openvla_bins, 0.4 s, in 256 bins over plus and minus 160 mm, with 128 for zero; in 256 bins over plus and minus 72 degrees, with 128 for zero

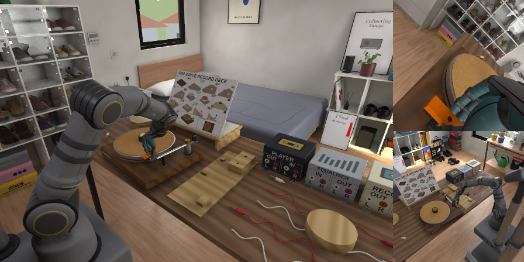R -184 87 948, 1 91 42, -69 -30 66, 15, tips 13 26 104, 17 54 105, 3 54 105. Base. Camera 1417, -2 -90 -44

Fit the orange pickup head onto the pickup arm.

128 130 129 128 128 128 1 128 128 128 128 128 128 128 128 128 128 128 128
